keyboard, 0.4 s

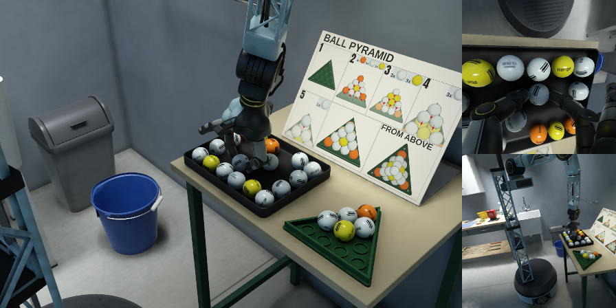R 4 695 1009, -16 97 19, -60 -24 76, 38, tips 0 -32 176, 30 122 159, 0 29 178, -30 122 159. Camera 736, -2 56 83, 100 3 0

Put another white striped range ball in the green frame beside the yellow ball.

> d5 r17 s8 x16 thumb 0 3 0 index 0 -8 7 middle 0 -3 -1 ring 0 -8 7
